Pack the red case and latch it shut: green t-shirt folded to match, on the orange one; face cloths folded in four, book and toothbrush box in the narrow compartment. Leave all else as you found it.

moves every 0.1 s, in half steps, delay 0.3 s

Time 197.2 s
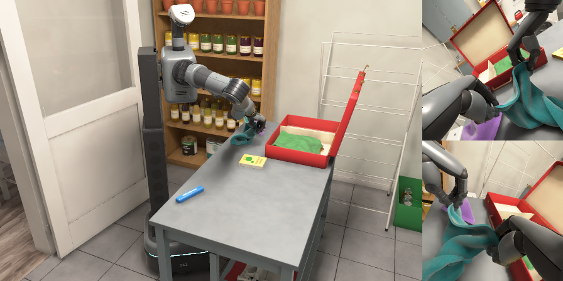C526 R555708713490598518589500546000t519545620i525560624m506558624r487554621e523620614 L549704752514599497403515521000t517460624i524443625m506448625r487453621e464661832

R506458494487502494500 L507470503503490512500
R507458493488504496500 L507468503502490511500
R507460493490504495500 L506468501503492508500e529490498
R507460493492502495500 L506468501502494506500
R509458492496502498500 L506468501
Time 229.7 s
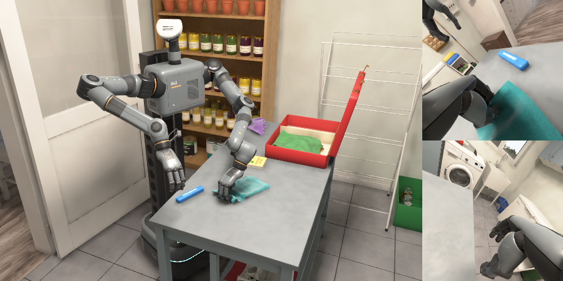C526 R461690547500600500550500413056t516511624i527583625m506583624r484584621e371613608 L513733585502600501578498563001t517458621i525441624m506441624r487446621e537666684

L506474506499500503500t503478490
L506470506
L511468510498498504500m500509496
L515464512496500505500i498518493r500501500
L521460517495500508500
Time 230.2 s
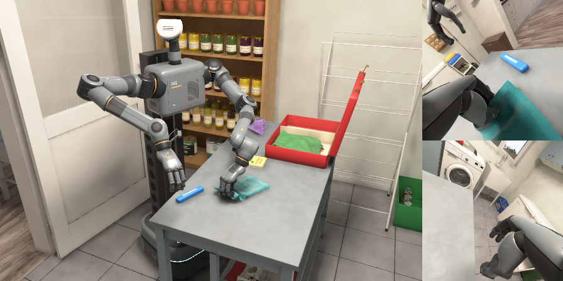C526 R461690547500600500550500413056t516511624i527583625m506583624r484584621e371613608 L515728587500600501577499564001t517458621i525441625m506441624r487446621e539665686

L524458518494500509500i498519492
L516474514
hold
hold
L499500498500500500500
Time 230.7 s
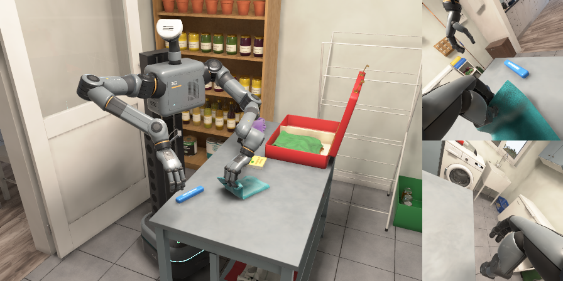C526 R461690547500600500550500413056t516511624i527583625m506583624r484584621e371613608 L520718590495600496577506564000t517458621i525441625m506441624r487447621e546665693

hold
hold
hold
L513484508498500504500
L525468517493500507500
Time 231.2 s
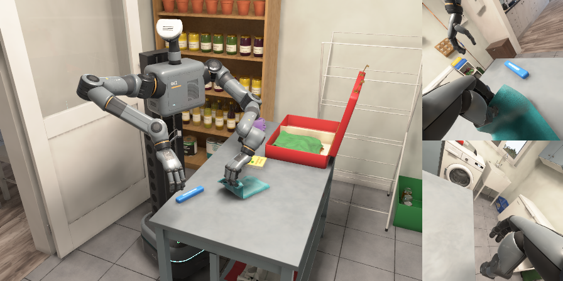C526 R461690547500600500550500413056t516511624i527583625m506583624r484584621e371613608 L519717590495600496577506564000t517458621i525441625m506441624r487447621e547664694

L533466522491500508500
L535476525492502510500
L536484527490502511500
L537492528490500514500m500510496e520508542
L542504532490500514500
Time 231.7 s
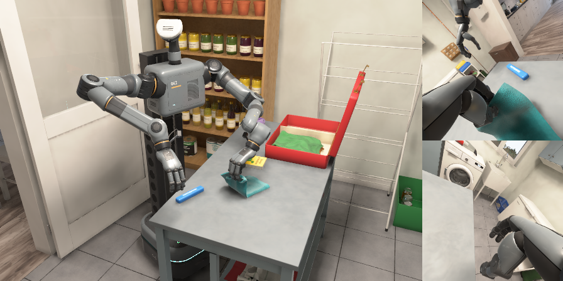C526 R461690547500600500550500413056t516511624i527583625m506583624r484584621e371613608 L524712594490599491576513563000t517458621i525441625m506441624r487447621e551665698

L547514536488500515500
L548524538488500518500t503478490
L547530536488500518500
L542532532488500515500
L535532528490500514500i498520492r500501500
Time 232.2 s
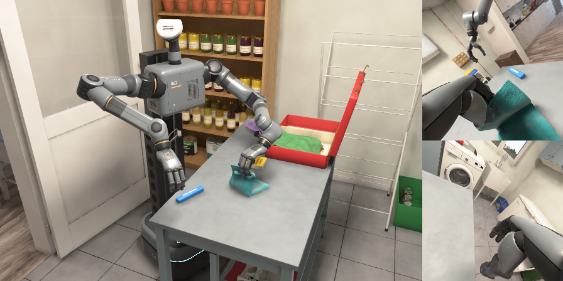C526 R461690547500600500550500413056t516511624i527583625m506583624r484584621e371613608 L535712602478596481574529560000t517457621i525440625m506441625r487447621e555668710

L529532522492500510500
L524532518494500509500
L518528512494500509500t503478489
L511524510495500508500
L506520506496500505500
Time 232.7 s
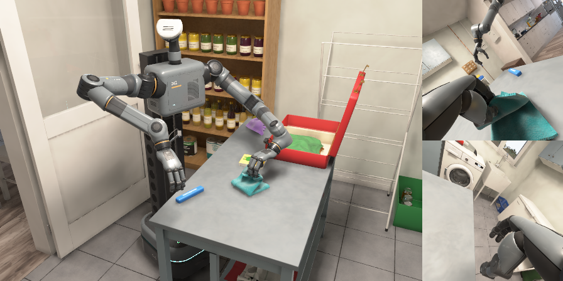C526 R461690547500600500550500413056t516511624i527583625m506583624r484584621e371613608 L545720610466590472570544557000t517457621i525440625m506441625r487448621e553674717

L504516502498500504500
L501508502
L500502500498500501500
hold
hold
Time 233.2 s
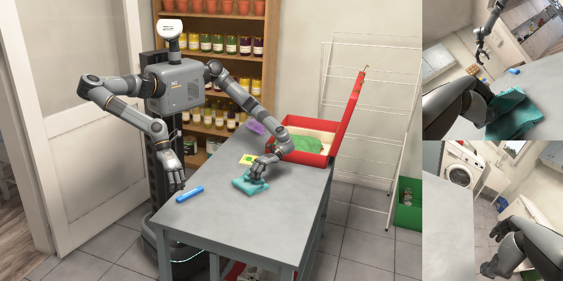C526 R461690547500600500550500413056t516511624i527583625m506583624r484584621e371613608 L547726612461587469567550555000t517457621i525440625m506441625r487448621e551677717

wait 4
L503498501t503480491i498519492m500510496
L504498500t501490496i499512495m500506497r500497500
L507496500t500505501i500503498m500500499r499493500
L507496500502500499500t500510502i500500499m500499499r499493499
L507496500t500515503i501495500m500494500r499493499
L507498503i500495500m500496500r500495500
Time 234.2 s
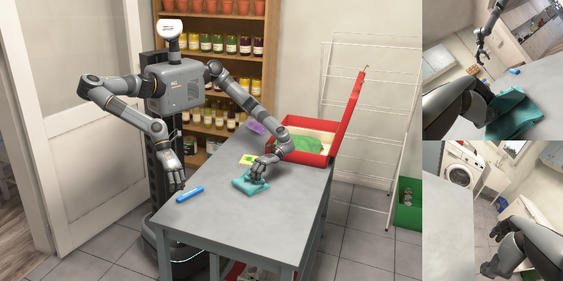C526 R461690547500600500550500413056t516511624i527583625m506583624r484584621e371613608 L547726612461586468567550555000t517457621i525440625m506441625r487447621e551677716

L508498505499500498500t500509501i501492500m500493500r499491501
L509496506t500501500i500498500m500498500r500496501
L510496508t500505499i501494500m500494500r499493500
L511496510502500499500t500501499i500498500m500498500r500498500
L511494510t500507500i501493500m500493500r499493500
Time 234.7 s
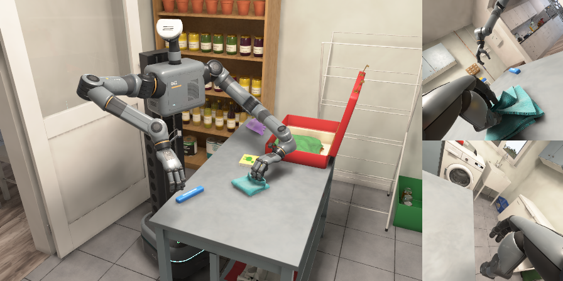C526 R461690547500600500550500413056t516511624i527583625m506583624r484584621e371613608 L549725612462587468567550555020t517473624i525436624m506436624r486437621e552676716

L511490510502500499500t500502500i500498500m500498500r500497500
L513484513504500495500t500507500i501493500m500493500r499493500e516486514
L517478515506500491500t500502500i500498500m500498500r500498500
L517472515510500489500t500507500i501493500m500493500r499493500
L515468512512500485500t500503500i500498500m500498500r500498500
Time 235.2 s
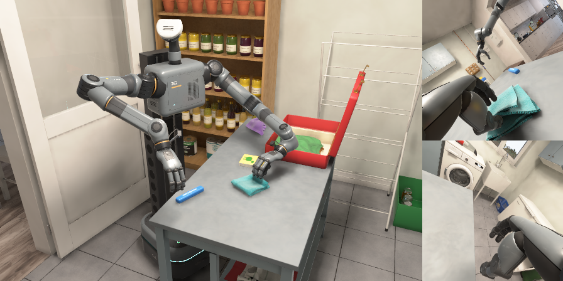C526 R461690547500600500550500413056t516511624i527583625m506583624r484584621e371613608 L552724614463587469568549555033t517478623i526428624m506428624r485428621e553676718

L508468505514500484500t500506500i501494500m500494500r499494500
L498470501512500485500t500502500i500498500m500498500r500498500
L494470499510500486500t500505500i500495500m500495500r500495500
L493472500512500485500t500502500i500498500m500498500r500498500
L490472499512500485500t500504500i500497500m500496500r500496500
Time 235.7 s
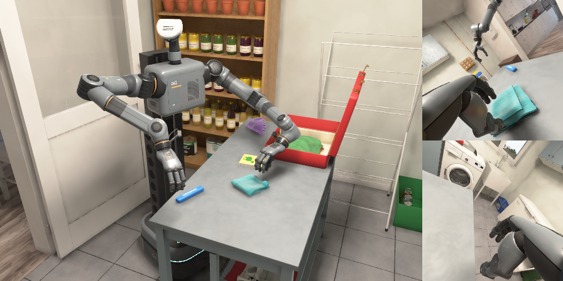C526 R461690547499600500550500413056t516511624i527583625m506583624r484584621e371613608 L556716618473594478572535559045t517484623i526422625m506422625r485422621e558670722

L488476500511500488500i500498500m500498500
L493484500506500491500
hold
hold
hold
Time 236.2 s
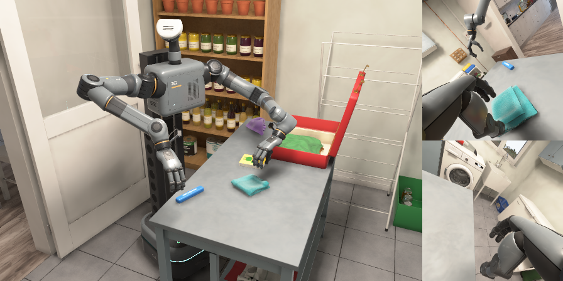C526 R461690547499600500550500413056t516511624i527583625m506583624r484584621e371613608 L554709618485598488576519562055t517489623i527417625m506417625r484417621e561664722

L477502486506502494500t500499500i500501500m500501500r500501500
L455506472513504487500t500498500i500502500m500502500r500503500
L447508465514504484500t500495500i500503500m500501500e494484454
L452512469512504482500t500497500m500502500
L457514473511502484500t500495500i500503500r500502500
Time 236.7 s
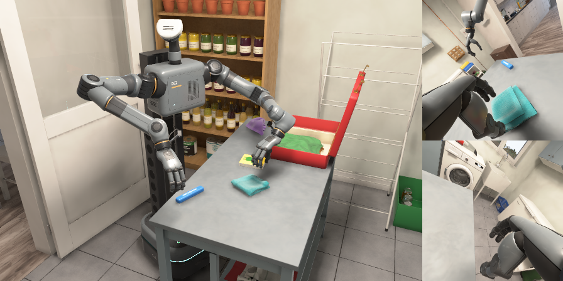C526 R461690547499600500550500413056t516511624i527583625m506583624r484584621e371613608 L553709617489599490577515563056t517490623i527417625m506417625r484416621e561664721

L460518476510502486500t501489499i500506500m500504500r500503500
L464520478508502487500t500500501i500501500m500501500
L469520477507502488500t500493500i500505500m500503500
L473522480508500490500t499504500i500499500m500501500
L475526483508500490500
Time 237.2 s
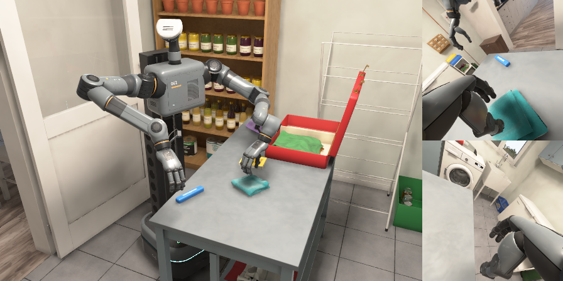C526 R461690547499600500550500413056t516511624i527583625m506583624r484584621e371613608 L541712609503600503579496561045t517483623i526422625m506420625r484420621e559661708

L479532485506500491500t500505500
L481536486505500492500
L485540488503500493500
L486538490503500493500
L492524495
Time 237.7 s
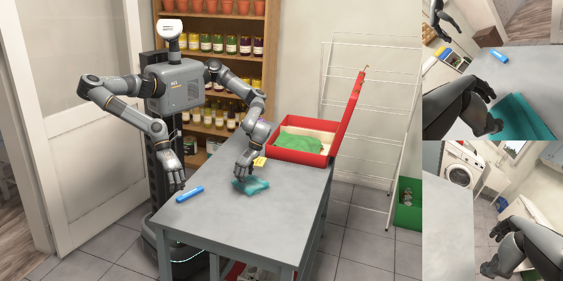C526 R461690547499600500550500413056t516511624i527583625m506583624r484584621e371613608 L534719604512599510579484560045t517483623i526423625m506422625r485422621e553661699

L499508498
hold
hold
L498502501
L501510502
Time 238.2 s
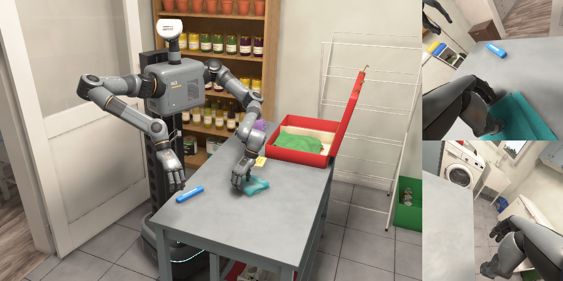C526 R461690547500600500550500413056t516511624i527583625m506583624r484584621e371613608 L532727602516598513578479559046t517484624i526422625m506422625r485422621e550663695

L502520503
L505526504
L505526504
L504518502
L503510501
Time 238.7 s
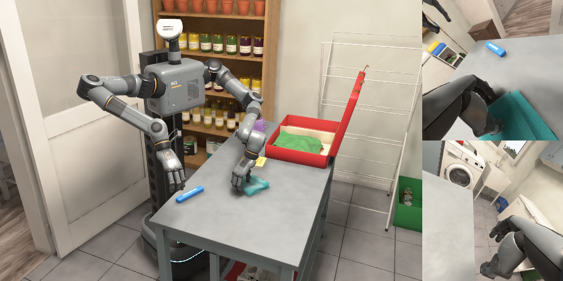C526 R461690547500600500550500413056t516511624i527583625m506583624r484584621e371613608 L532729602516598513578479559046t517484624i526422625m506422625r485422621e549664696

hold
hold
L503508501
Li500498501
Lt499500500
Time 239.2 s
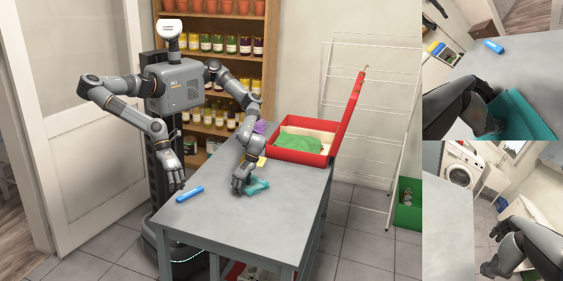C526 R460690547500600500550500413056t516511624i527583625m506583624r484584621e371613608 L532732603516598512578480559045t517485624i526423624m506422624r485422621e548665696

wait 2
L504506502t500496500i500501500m500501500r500505500
L505506504504500495500t501489499i500506500m500503500r501507500
L505506504506500494500t501480496i499511498m500506499
L505506504506500494500t502470492i499518496m500509498r500504500
L504502502504500495500t502472492i499517496m500510498r500505500
L504500502t502482495m500508499r501506500
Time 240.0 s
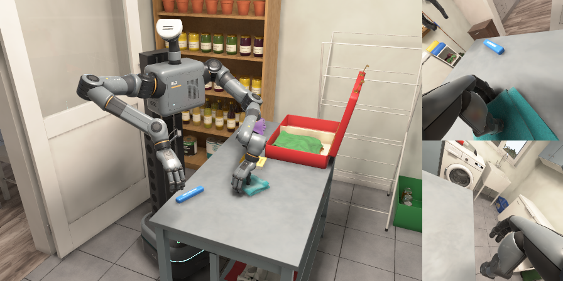C526 R461690547500600500550500413056t516511624i527583625m506583624r484584621e371613608 L532732603517598513578479559042t517482624i526424625m506423625r485426621e548665695

L503502505t501488496m500506499r501506500
L505504504t501492498i499508499m500505500r501506500
L505504504t501493498
L506504506t501494499r500504499
L507504507t501489497i499511498m500506499r500504499
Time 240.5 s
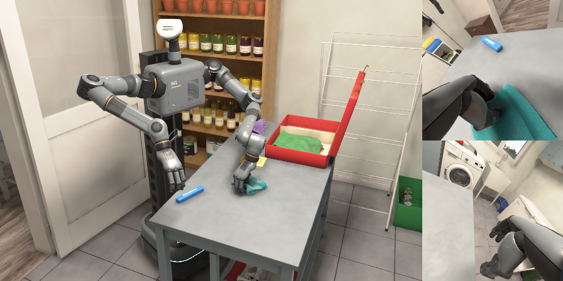C526 R461690547500600500550500413056t516511624i527583625m506583624r484584621e371613608 L534732604520597515577475559012t518463620i525436623m506433623r486434621e548664695

L508504505t501490497i499510498
L508504505t502481493i499515496m500508498r500503500
L506504506t502480492i499515494m500508497r500503500
L506504506t502477491i499517494m500508497
L506504506t503476490i499517494m500509497
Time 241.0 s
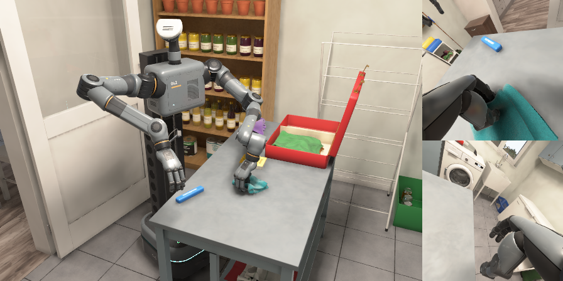C526 R461690547500600500550500413056t516511624i527583625m506583624r484584621e371613608 L534732604520597515577475559011t518464622i525437625m506436624r486439621e549664696

L506504506r500502500
L506504506i498519493r500503500
L506504506t503476489m500510496
hold
L504506502t503475489
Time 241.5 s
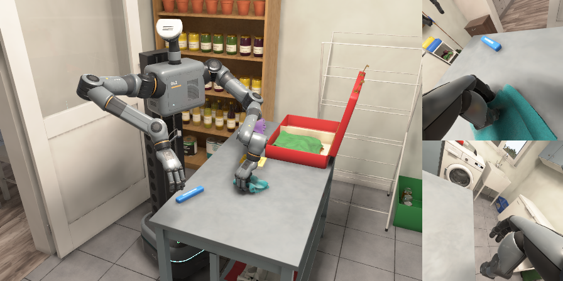C526 R461690547500600500550500413056t516511624i527583625m506583624r484584621e371613608 L535732605520597515577475559009t518463622i525437625m506437625r486441621e550664696

hold
hold
Lr500502499
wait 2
L505494504
L506482506498500501500
L509474506
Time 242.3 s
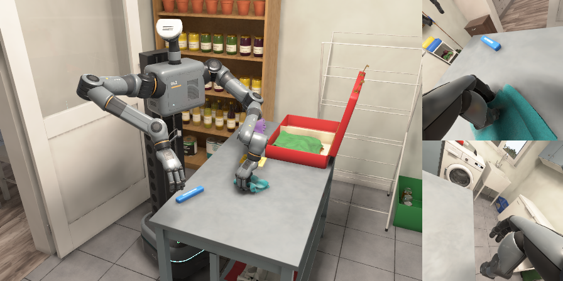C526 R461690547500600500550500413056t516511624i527583625m506583624r484584621e371613608 L536732605520597515577475559009t518463622i525438625m506437625r487443621e550664697

L509470506498500504500i498520493m500510496
L509466506498500504500
L510462508498500504500r500502500
L511458510497498507500m500510496
L516456514495496508500t503474489
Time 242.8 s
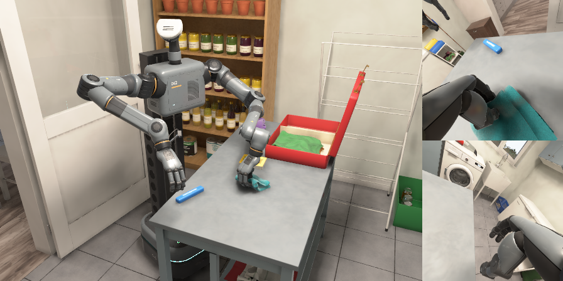C526 R461690547499600500550500413056t516511624i527583625m506583624r484584621e371613608 L538726607518597514577477559008t518463622i525438625m506438625r487443621e552663699

L520450516494492506500i498520492r500502499
L523446516495488508500m500511496
L524444518494484509500i498521492m500511495r500503499
L526446519494482509500t503474488
L527452520494482506500
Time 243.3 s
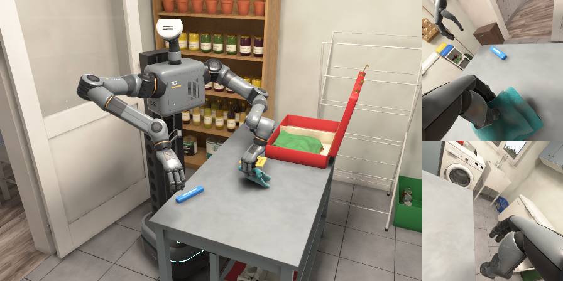C526 R461690547500600500550500413056t516511624i527583625m506583624r484584621e371613608 L542714610513599510576484563008t518462622i525438625m506438625r487444621e557661705

L527458520494482506500m500512495
L530464521494480506500
L535468520494478506500
L537472521494478506500e516488542
Re503494501 L540472522493476504500
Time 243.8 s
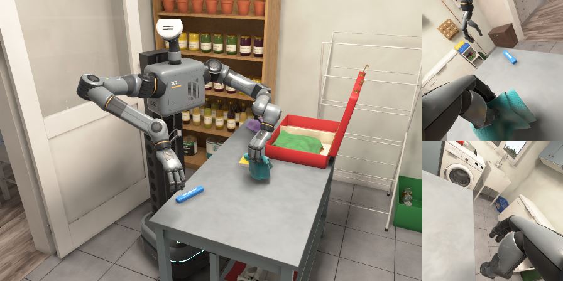C526 R461690547500600500550500413056t516511624i527583625m506583624r484584621e371613608 L548701615505600506565492576008t516462622i525438626m506437626r487444621e563658716

L544474524493472504500
L546476523495472503500i498521492
L547478524495470503500
L547478522495470503500
L547482522494470502500i498521491r500506498
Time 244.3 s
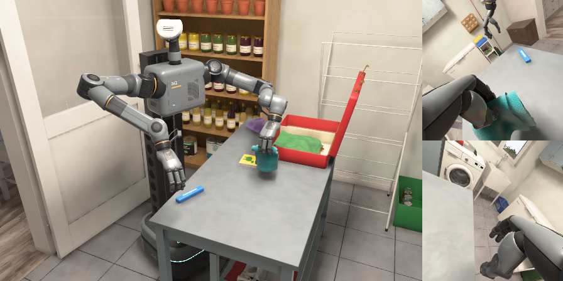C526 R461690547500600500550500413056t516511624i527583625m506583624r484584621e372612608 L559693621500600500545500589008t515462622i525438626m506437626r487444622e566656728

L549482521494470502500
L546484520496470500500
L545486518496470500500
L544486517496472500500
L541488516497474499500
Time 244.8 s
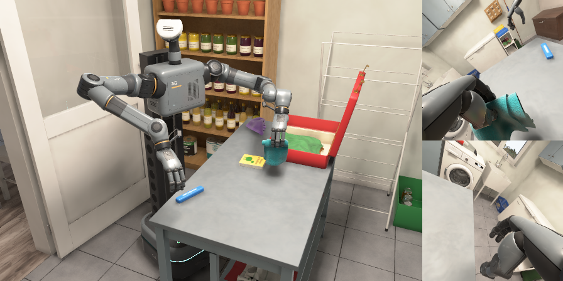C526 R461690547500600500550500413056t516511624i527583625m506583624r484584621e372612608 L572688627499600495519505598007t513462622i525439625m506437626r487445621e567653739

L540488514497474499500t508474489
L542488513497472499500
L544488512497472499500
L544488512497472499500r500505498
L542490513497474499500
